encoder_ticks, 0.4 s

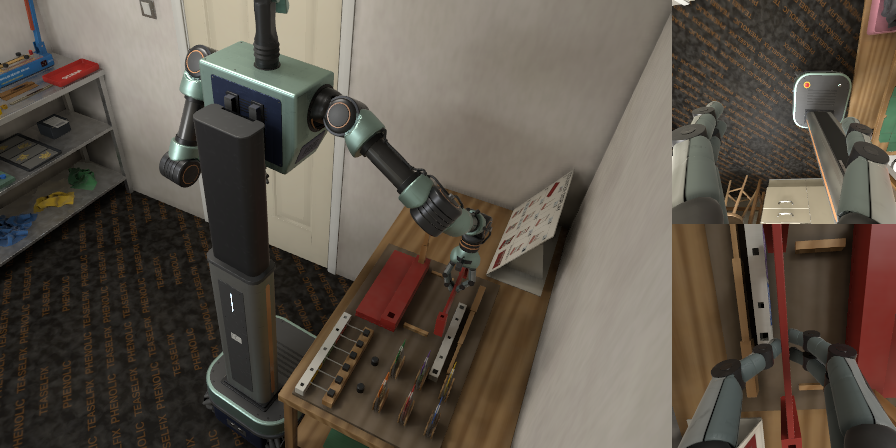R joints -33 65 85 66 -67 -100, 224 -589 119, -21 -2 -98, -10 99 0, 2, tips 0 -9 145, 12 10 146, -12 10 146. L joints -32 4 135 1 -103 89, 242 254 186, 0 4 -100, -5 -100 -4, 126, tips 0 75 145, 12 -74 147, -12 -74 147. Torso joints 916. Base. Camera -930 -820 1329, 65 38 -66, 55 -84 5
1676,2793,3013,2797,1283,908,2,0,-9,145,12,10,146,-12,10,146,1688,2091,3581,2057,875,3065,126,0,75,145,12,-74,147,-12,-74,147,916,0,0,2048

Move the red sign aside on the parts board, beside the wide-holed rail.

1692,2778,2999,2792,1274,891,0,0,18,129,12,-13,135,-12,-11,136,1688,2091,3581,2056,875,3065,126,0,75,145,12,-74,147,-12,-74,147,916,0,0,2048
